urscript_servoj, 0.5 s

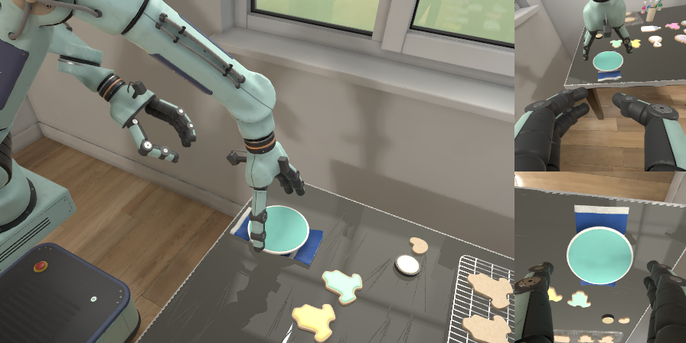R joints 40 16 -15 104 -37 41 -47, 354 -723 834, 1 -24 -97, 100 3 0, 152, tips 0 -93 177, 15 91 178, -15 91 178. L joints -60 53 0 100 -66 -12 134, 361 -457 916, 11 -78 -62, -99 -8 -8, 40, tips 0 32 176, 15 -30 178, -15 -31 178. Torso joints 401. Camera -182 -967 1475, 66 36 -66, 49 -87 0
servoj([0.6955, 0.2781, -0.2571, 1.8085, -0.6485, 0.7226, -0.8249]) # right
rq_move(0) # right
set_thumb([0.000, -0.093, 0.177]) # right
set_index([0.015, 0.091, 0.178]) # right
set_middle([-0.015, 0.091, 0.178]) # right
servoj([-1.0385, 0.9174, 0.0070, 1.7535, -1.1440, -0.2024, 2.3437]) # left
rq_move(188) # left
set_thumb([0.000, 0.032, 0.176]) # left
set_index([0.015, -0.030, 0.178]) # left
set_middle([-0.015, -0.031, 0.178]) # left
set_torso([0.401])

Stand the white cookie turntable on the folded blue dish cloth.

servoj([0.5963, 0.1081, -0.2380, 1.7734, -0.7401, 1.0001, -0.8850]) # right
set_thumb([0.000, -0.092, 0.177]) # right
set_index([0.015, 0.091, 0.179]) # right
servoj([-1.0377, 0.9179, 0.0081, 1.7525, -1.1456, -0.2013, 2.3444]) # left
rq_move(189) # left
set_middle([-0.015, -0.030, 0.178]) # left
